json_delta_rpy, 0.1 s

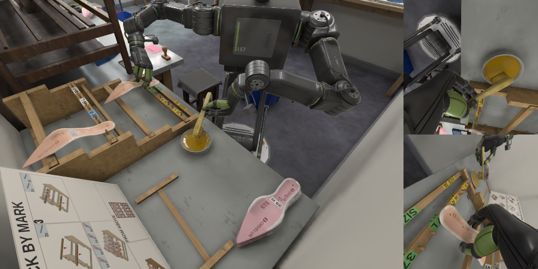R 284 -441 908, 42 -26 -87, 55 84 1, 40, tips 17 20 125, 21 75 126, 4 75 127, -10 40 66, -21 39 60. L 397 -131 912, 4 -94 -34, 29 -31 91, 4, tips 14 -39 123, 22 -57 127, 4 -59 126, -11 -56 120, -28 -65 110. Base. Camera 928 -15 1387, -65 -16 -75, -23 97 -1

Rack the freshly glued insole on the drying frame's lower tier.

{"right": {"position": {"x": -0.4, "y": -0.5, "z": 0.2}, "grip": 0.27}, "left": {"grip": 0.00}}
